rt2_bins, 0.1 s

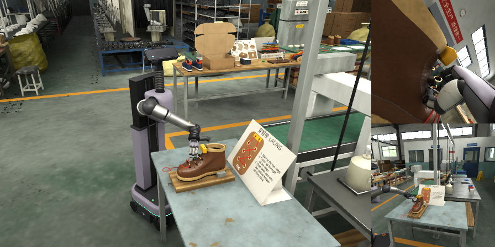R 602 -261 128, 34 -46 -82, 52 -64 57, 4, tips 15 28 90, 15 51 91, 5 37 62, -8 34 56. Base. Camera 1423 -1220 968, -61 66 -44, 74 68 -1

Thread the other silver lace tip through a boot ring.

0 128 128 128 128 128 128 255 128 130 128 128 126 128 128 128 128 128 128 128 128 128 128
